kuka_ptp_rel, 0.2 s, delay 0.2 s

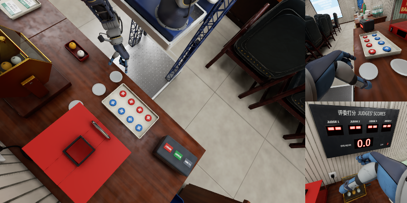R joints 11 -18 4 133 96 12 -39, 621 -112 1374, 57 58 -59, 77 -63 12, 81, tips 13 -10 103, 18 89 104, 3 90 105, -11 90 102. L joints -24 70 16 132 89 -63 77, 485 91 852, 55 19 -81, 33 -94 0, 54, tips 13 6 104, 13 -84 105, 5 -37 62, -9 -34 55. Torso joints 667. Camera 803 374 1616, -38 -4 -92, -65 72 23

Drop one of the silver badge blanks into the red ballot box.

L: PTP_REL {A1 0.71, A2 2.38, A3 -1.71, A4 -2.68, A5 -1.92, A6 0.72, A7 -0.56}
